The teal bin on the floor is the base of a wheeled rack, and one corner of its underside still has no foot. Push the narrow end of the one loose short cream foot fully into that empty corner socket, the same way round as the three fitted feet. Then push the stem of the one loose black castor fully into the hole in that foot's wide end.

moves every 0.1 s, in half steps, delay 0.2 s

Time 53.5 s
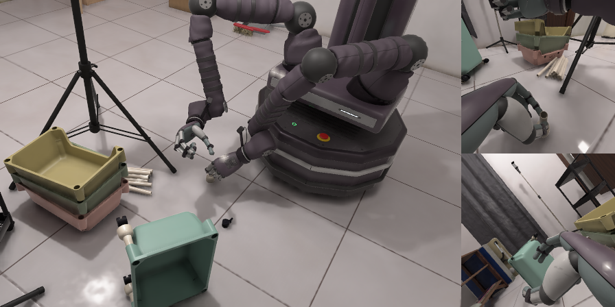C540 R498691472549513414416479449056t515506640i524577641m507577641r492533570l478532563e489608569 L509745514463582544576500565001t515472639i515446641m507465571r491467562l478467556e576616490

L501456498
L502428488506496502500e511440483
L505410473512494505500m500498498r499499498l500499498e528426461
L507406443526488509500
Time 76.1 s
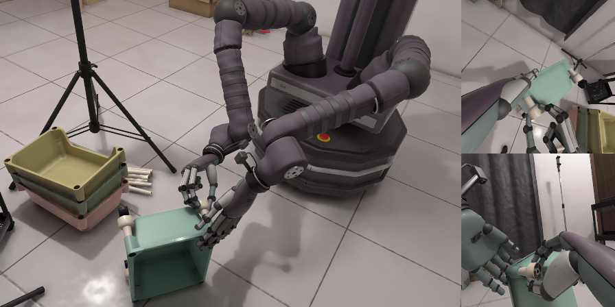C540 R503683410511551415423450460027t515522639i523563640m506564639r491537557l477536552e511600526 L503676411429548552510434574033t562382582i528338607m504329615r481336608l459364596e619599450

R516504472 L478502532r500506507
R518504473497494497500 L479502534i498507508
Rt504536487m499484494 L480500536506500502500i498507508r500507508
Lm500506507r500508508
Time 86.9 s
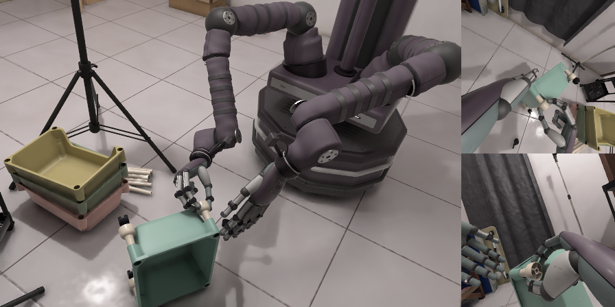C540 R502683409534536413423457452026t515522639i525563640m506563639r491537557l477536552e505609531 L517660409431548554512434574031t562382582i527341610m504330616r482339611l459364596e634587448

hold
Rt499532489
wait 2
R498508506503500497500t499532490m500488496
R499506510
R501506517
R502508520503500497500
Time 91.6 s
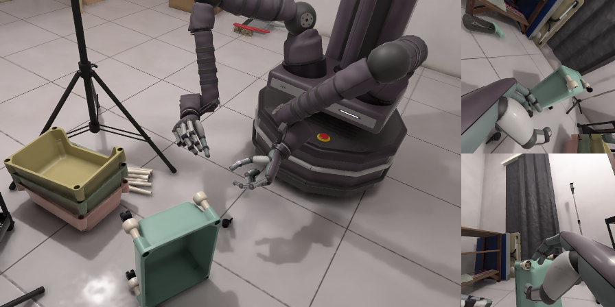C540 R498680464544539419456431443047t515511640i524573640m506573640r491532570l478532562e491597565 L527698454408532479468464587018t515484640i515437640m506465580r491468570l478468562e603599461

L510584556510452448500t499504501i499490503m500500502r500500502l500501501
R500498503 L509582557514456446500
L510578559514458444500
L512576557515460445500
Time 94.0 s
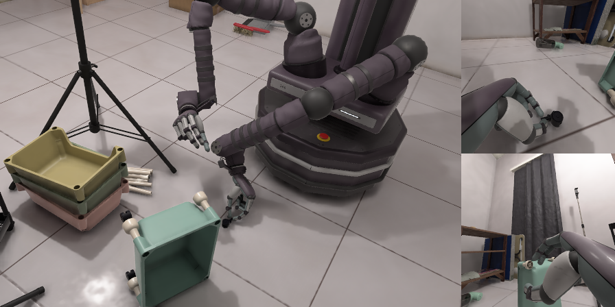C540 R499680468545539420460429443047t515511640i524573640m506573640r491532570l478532562e491597566 L530756465470582451415500552000t515469638i516447639m507465578r491468568l478468561e583648491

Lt500506501i499494502
Li500498501
hold
Lt500494500i500505500
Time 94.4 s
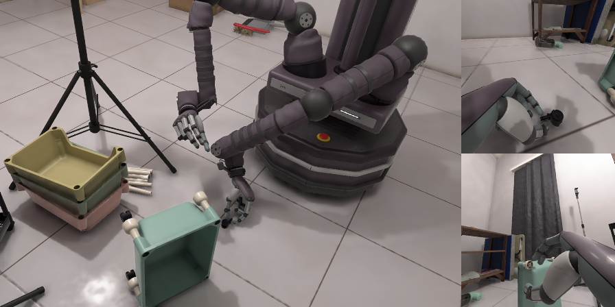C540 R499680468545539420460429443047t515511640i524573640m506573640r491532570l478532562e491597566 L530757464470582451415500552006t515474639i515442641m507465580r491468570l478468563e583648491

Lt500495500
Lt500495500i500506500
Lt500496500i500506500
Lt500496500i500506500
Lt499500500i500502499
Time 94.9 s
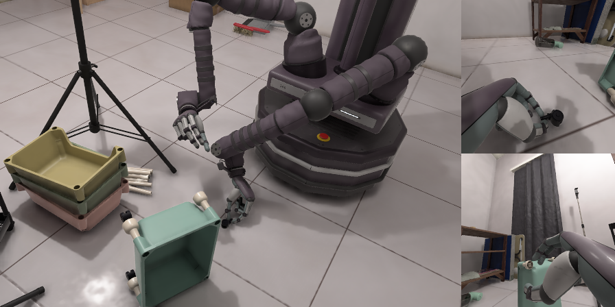C540 R499680468545539420460429443047t515511640i524573640m506573640r491532570l478532562e491597566 L530757464470582451415500552000t515469639i515447641m507465579r491468570l478468563e583648491

Lt500496499i501506497m500500499r500500499l500500499
Lt501490497i502511495m500500496r500500496l500500497
Lt501490497i501508496
Lt500494498i500504498m500500496r500500496l500500497
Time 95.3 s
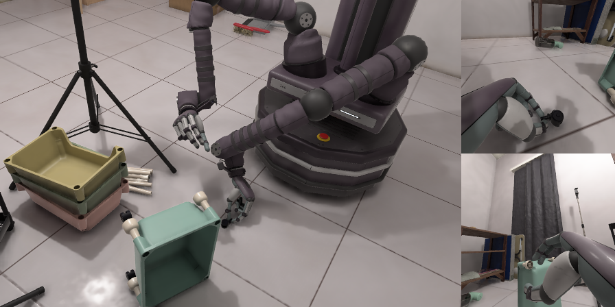C540 R499680468545539420460429443047t515511640i524573640m506573640r491532570l478532562e491597566 L530757464470582451415500552000t515469640i515450641m507465579r491468570l478468562e583648491

Lm500500496r500499496l500499497
Lm500500496l500499497
L500494500t501495499m500500496r500499497l500499497
L500478500m500499497r500499497l500499497
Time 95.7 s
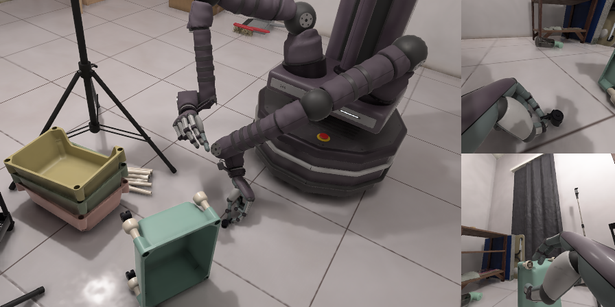C540 R499680468545539420460429443047t515511640i524573640m506573640r491532570l478532562e491597566 L530757464470582451415500552000t515468639i515449640m507465574r491467564l478467558e583648491

L500456500502502501500
L500426494504506501500
L499404489510516501500
L499396476517530501500i501506498m500500499r500499499l500499499
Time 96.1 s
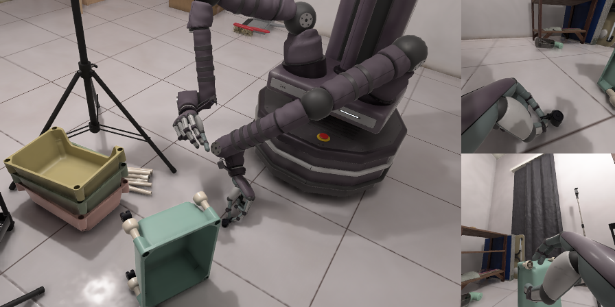C540 R499680468545539420460429443047t515511640i524573640m506573640r491532570l478532562e491597566 L529754464470582451415500552000t515468639i515449640m507464570r491466561l478466555e583644488

L500400466527542502500e557380386
L501408459533552504500t500493498i501507497m500499498r500499499
L501414456536556504500t501494498i501505498m500499498r500499499l499500499
L499416457536560504500t501495498
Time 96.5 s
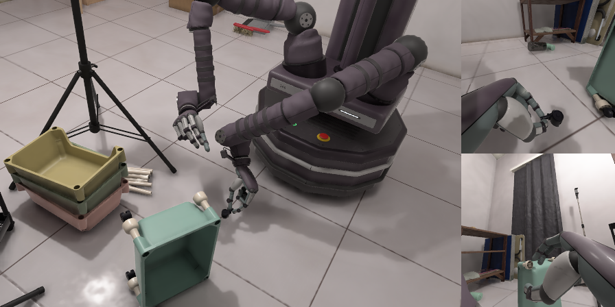C540 R499680468545539420460429443047t515511640i524573640m506573640r491532570l478532562e491597566 L529739462462586465424493565000t515468640i515450640m507464569r491465560l478465554e589626472

L498418456536560504500
L496420455536560504500t500495499
L496420455537560505500m500500501r500501501
L495420454537560505500t500493498i501507497m499500500r500501500
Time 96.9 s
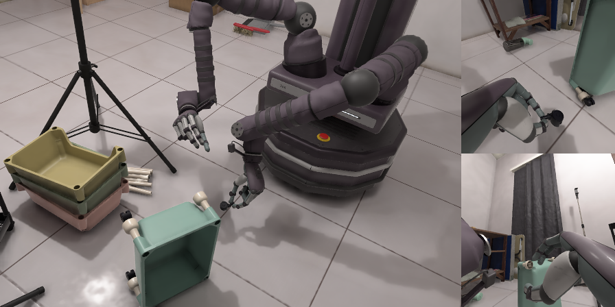C540 R499680468545539420460429443047t515511640i524573640m506573640r491532570l478532562e491597566 L528727456454589495447478582000t516468639i515450640m507463567r491464559l477465553e604611457

R501498498 L492420454537560505500t501492498i501508497m500500499r500500499
R513504490 L490420453537560505500t501490497i501509496l500499499
R527512481 L490420453536560507500t501490497i501510496m500500498
R545524465 L489420451536560507500t501488497i502512495r500499499
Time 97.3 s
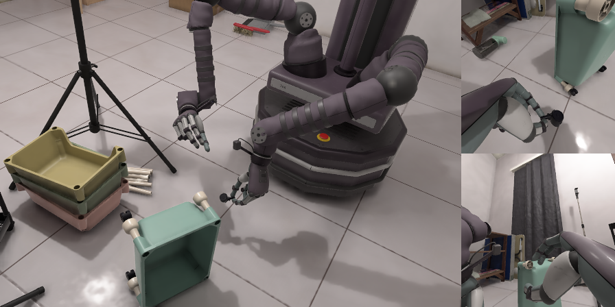C540 R499680468545539420460429443047t515511640i524573640m506573640r491532570l478532562e491597566 L527715452456586527475460588000t515468639i515450640m507463567r491465559l477465553e621606449

R559532455 L489422454536560507500
R565536451 L489426457536558507500
R565534451 L490432463533554507500
R557528457 L492446469526544506500
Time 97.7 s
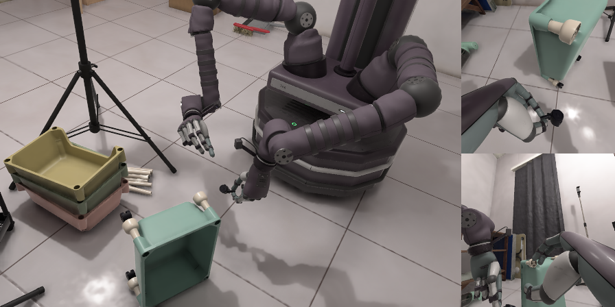C540 R505684463545539420460429443047t515511640i524573640m506573640r491532570l478532562e491601561 L526702446467577554503443582000t516467639i516450640m507463566r491463558l477464552e631613444

R544522467 L494460479520534504500
R528514479 L496474489513522503500t500493498i500508497
R515506489 Lt500496499i500505498
Lm500500502r500501501l500501501
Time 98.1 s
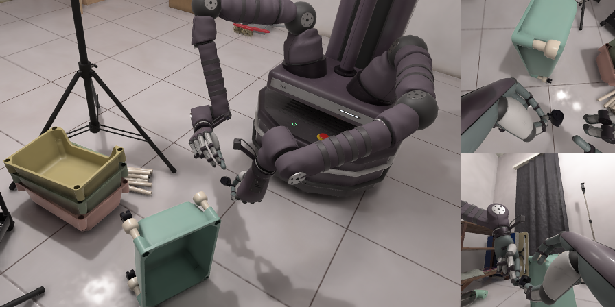C540 R514688456545539420460429443047t515511640i524573640m506573640r491532570l478532562e492606556 L525694442480568571522433571000t516467639i516450640m507463566r491463558l477464552e629619445

Lr500501502
hold
hold
R508504488503504497500t500504500i499495500m500495500
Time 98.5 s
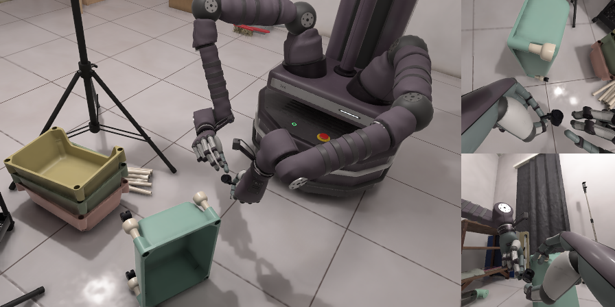C540 R515689455545539420460429443047t515511640i524573640m506573640r491532570l478532562e492606556 L525693442482566573525431568000t515467639i515449641m507463567r491464559l477465553e629620445

R515510476504508493500
R521514466505510491500m500495500
R520514467505510491500t500504500i500496500m500496500
R515510476504508493500 L501498498
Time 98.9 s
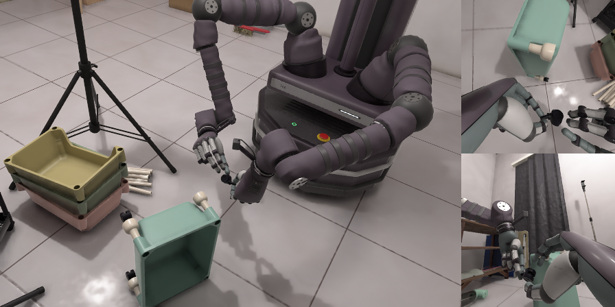C540 R516690453544539419456431443038t515515640i523568640m506568640r491532570l478532562e493608554 L525693442482566573525431568000t515467639i515449641m507463567r491464559l477465553e629620445

Rt500499500i500501500m500499500 Lm500500502r500501501l501500501
Rt500503500i500499500m500498500
Rt500502500m500499500
Rt500505499m500498499
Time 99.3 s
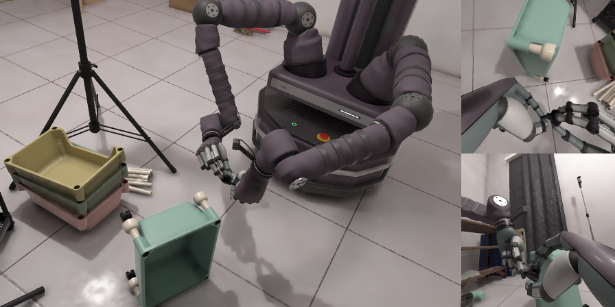C540 R518692450543539418452433443035t515516640i523567640m506565640r491532570l478532562e493610552 L525693441482566573525431568000t515467639i515449641m507463568r491465560l478465554e629620445

Rt500501500m500501500
Rt500504500i500496500m500496500
hold
Rt500504500i500496500m500495500
Rt500504500i500496500m500495500
Rt500504500i500496500m500495500
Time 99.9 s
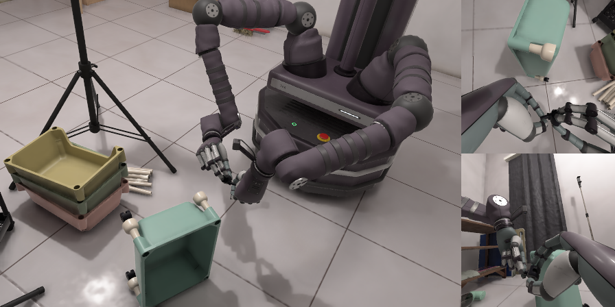C540 R518692450543539418452433443024t515523639i523561640m506561640r491532570l478532562e493610552 L525693441482566573525431568000t515467639i515449641m507463569r491465560l478465554e629620445

Rt500499500i500496500m500501500
Rt500504499i500498499m500498499
Rt501516496i499494497m500493496r500501498l500501498
Rt502526493i498490496m499488495r500500496l500500497
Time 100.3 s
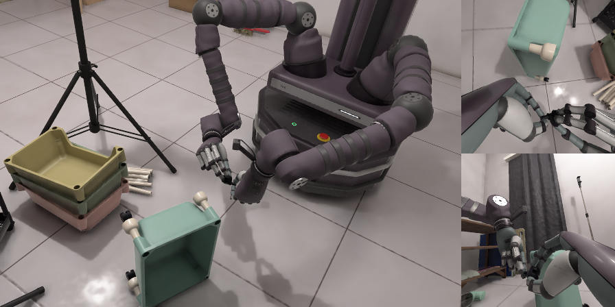C540 R518692450542539418452433443021t515523640i524558641m506559641r491532570l478532562e493610552 L525693441482566573525431568000t515467639i515449641m507463569r491465560l478465554e629620445

Rt501520495i498492497m499490496r500500496l500500497
Ri498491497r500501496l500501497
Rr500501496l500501497
Rl500501497
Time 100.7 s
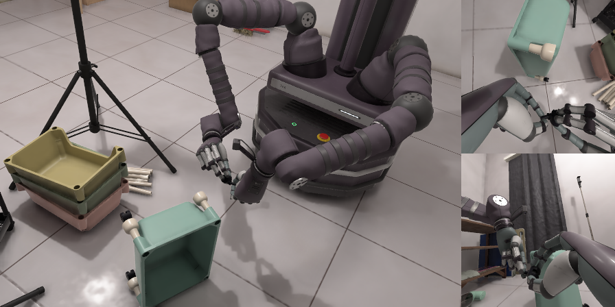C540 R518692450543539418452433443017t516526639i523558640m506558640r491532566l478532559e493610552 L525693441482566573525431568000t516467639i515449641m507463569r491465560l478465554e629620445

Rr500501497l500501497
Rr500501497l500501497
hold
Rr500501497l500501498
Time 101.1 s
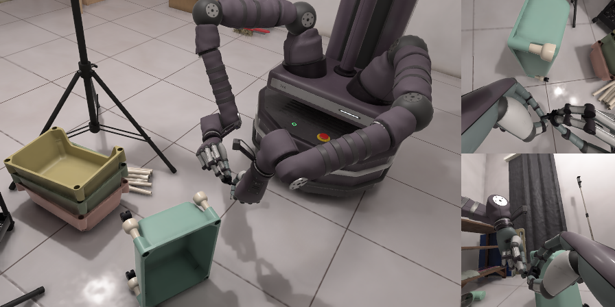C540 R518692450543539418452433443017t515526639i523558640m506558640r491534561l478534555e493610552 L525693441482566573525431568000t516467639i515449641m507463569r491465560l478465554e629620445

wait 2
Rr500501499l499501499 Lt500498499i501503499
Lt499500500i500501500
Lt500502500i500498500
Lt500504500i500496500
Lt500511500i500489499m500500502r500501502l500501502
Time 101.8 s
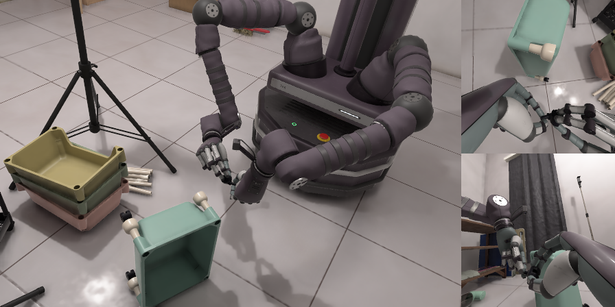C540 R518692450543539418452433443017t515526639i523558640m506558640r491536557l477535552e493610552 L525693441482566573525431568000t515468639i515448641m507463569r491465560l478465554e629620445

Lt500513500i500486500m500500503r500502506l500502505
Li500490500m500501507r500501507l500502505
Lm500501507r500501506l500502505
Lm500501506r500501504l500501504
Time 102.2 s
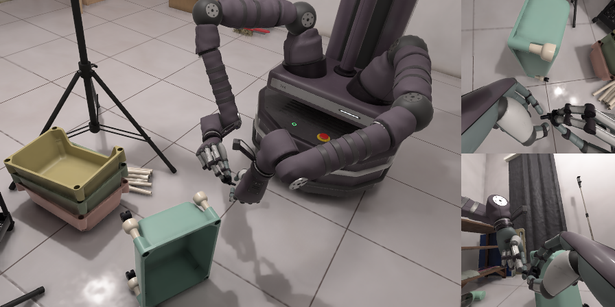C540 R518692450542539418452433443017t515526639i523558640m506558640r491536557l477536552e493610552 L525693441482566573525431568015t515479639i515436641m507463571r491467564l478467557e629620445

Lm500501504
L505492494
L514482480r500500501
L520462462500494503500
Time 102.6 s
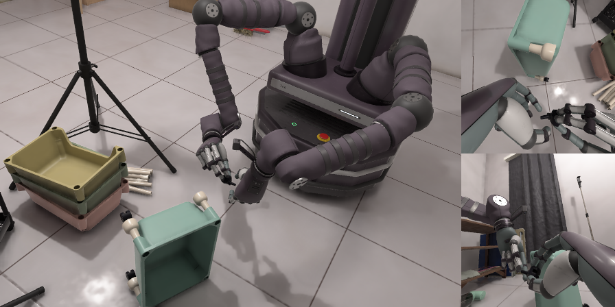C540 R518692450542539418452433443017t515526639i523558640m506558640r491536557l477536552e493610552 L525693441482566573525431568018t515482639i515434641m507465579r491468569l478468562e629620445

L518442445501484508500
R496492499503504500500 L508424438501472517500
R487484500507514501500 L493416444501458524500
R470470493513526500500 L479412451502446528500
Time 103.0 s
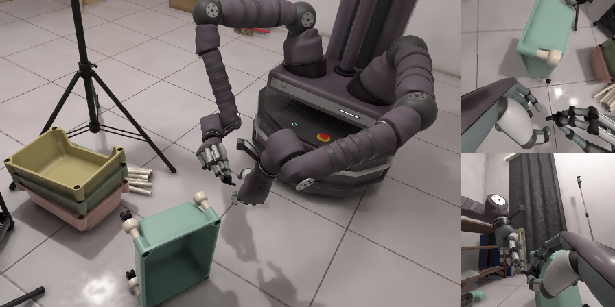C540 R518692450543539418452433443017t515526639i523558640m506558640r491536557l477536552e493609552 L527687436478566572523432569018t515482639i515434641m507465579r491468570l478468562e633617444

R447460482517538501500 L471412457504440532500
R425456468520542501500t500520494i499490496m500489495 L467412462504440532500
R405458454520540501500 L470418464504444532500
R398462445519534503500t500522493i498489496m500488494 L472430471502452528500
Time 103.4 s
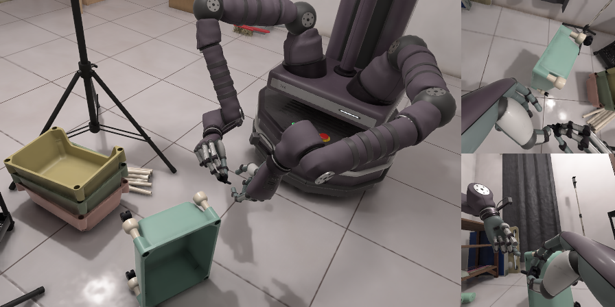C540 R512688448531544416444437446017t515526639i523558640m506558640r491536557l477536552e494602552 L523674427450559563513434574018t515482639i515434641m507465579r491468570l478468562e642612442

R399466440516530503500t501525492i498488496m500486494 L478444476502460523500
R421474441512522502500t501527491i498487495m500486493 L483460486503472515500
R457482445507516501500 L491476492501484508500
R487490457
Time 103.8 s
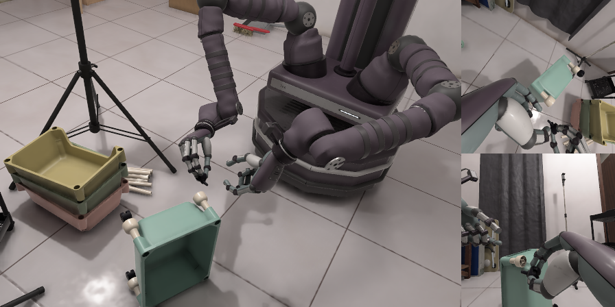C540 R496683440515552416436441451016t515526639i524558640m507558640r491536557l477536552e497595549 L517663422428550548504434575018t515482639i515434641m507465579r491468570l478468562e646606442

R502496473
L502498501
hold
hold
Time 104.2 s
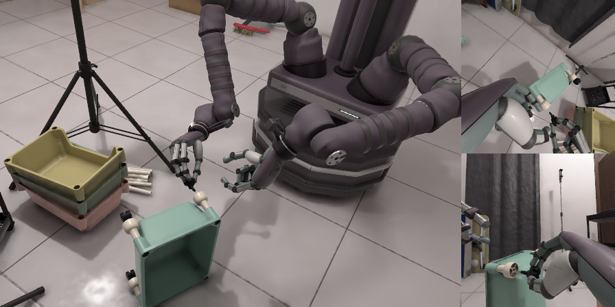C540 R492682433511554417433442453016t515526639i524557640m507558640r491536557l477536552e499595545 L516661421424548544502434575018t515482639i515434641m507465579r491468570l478468562e646605442

Rt503526491m498485493
hold
Lt505498501i499494501m500500502
Lt532483499i500474501m499502519r500501508l500501502
